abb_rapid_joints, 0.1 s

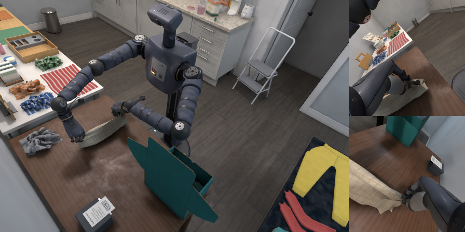R joints 80 4 -84 33 108 -75 -67, 649 -24 115, -4 -15 -99, -4 99 -15, 0, tips 14 40 124, 22 51 126, 3 51 125, -13 47 121, -28 49 109. L joints 72 35 -91 117 81 -42 -9, 377 -35 116, -5 -14 -99, -4 99 -14, 0, tips 15 -40 124, 22 -50 126, 6 -50 124, -12 -47 122, -28 -49 109. Torso joints 705. Base. Camera 868 768 1057, -55 -44 -71, -70 71 11
T_ROB_R: MoveAbsJ [80.4,4.3,-83.6,33.2,107.5,-75.3,-67.0], vmax, fine, tool0;
T_ROB_R: g_MoveTo 0.0;
T_ROB_R: Set_thumb [13.6,40.3,124.0];
T_ROB_R: Set_index [21.6,50.8,125.7];
T_ROB_R: Set_middle [3.1,50.6,124.9];
T_ROB_R: Set_ring [-12.6,47.2,121.5];
T_ROB_R: Set_little [-27.7,48.7,109.1];
T_ROB_L: MoveAbsJ [72.1,35.4,-91.1,117.0,81.1,-42.1,-8.9], vmax, fine, tool0;
T_ROB_L: g_MoveTo 0.0;
T_ROB_L: Set_thumb [14.8,-39.8,124.5];
T_ROB_L: Set_index [21.9,-50.0,125.6];
T_ROB_L: Set_middle [6.0,-50.3,124.4];
T_ROB_L: Set_ring [-12.3,-47.0,121.9];
T_ROB_L: Set_little [-28.0,-49.4,109.0];
Set_torso [704.7];
Set_base [0.0,0.0,0.0];

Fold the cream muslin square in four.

T_ROB_R: MoveAbsJ [79.6,-0.2,-84.5,27.8,105.8,-74.8,-67.7], vmax, fine, tool0;
T_ROB_R: Set_thumb [21.4,81.2,99.1];
T_ROB_R: Set_index [18.3,26.2,112.6];
T_ROB_R: Set_middle [4.9,39.5,118.9];
T_ROB_R: Set_ring [-12.6,47.6,121.5];
T_ROB_R: Set_little [-28.0,48.8,109.0];
T_ROB_L: MoveAbsJ [68.8,39.1,-91.3,116.9,83.1,-38.5,-15.3], vmax, fine, tool0;
T_ROB_L: g_MoveTo 0.6;
T_ROB_L: Set_thumb [21.7,-82.4,98.4];
T_ROB_L: Set_index [17.7,-24.1,111.6];
T_ROB_L: Set_middle [5.3,-39.6,118.2];
T_ROB_L: Set_ring [-12.3,-47.4,121.9];
T_ROB_L: Set_little [-27.9,-49.4,109.0];
